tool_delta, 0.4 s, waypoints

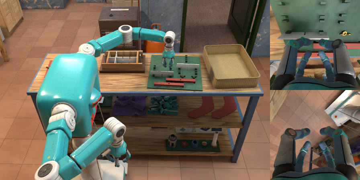R -111 1027 715, 0 100 0, 5 0 100, 34, tips 0 -24 123, 24 0 123, 0 24 123, -24 0 123. L 188 1122 1559, -1 100 0, 79 0 61, 28, tips 0 21 123, 21 0 124, 0 -21 123, -21 0 123. Base. Camera 1240, -2 65 76, 100 4 0

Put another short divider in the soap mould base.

R500500500500500500501t500500500i500500500m500500500r499500500 L497498561500500500501t500500500i500500500m500499500r500500500
